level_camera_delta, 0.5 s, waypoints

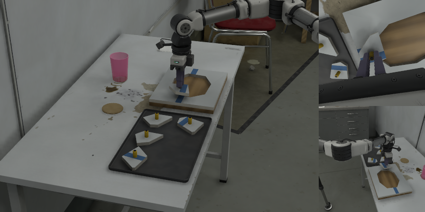R 73 864 1733, -1 100 0, 30 0 95, 12. Base. Camera 1701, 0 48 87, 100 0 0

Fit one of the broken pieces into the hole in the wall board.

R504514549501511500489
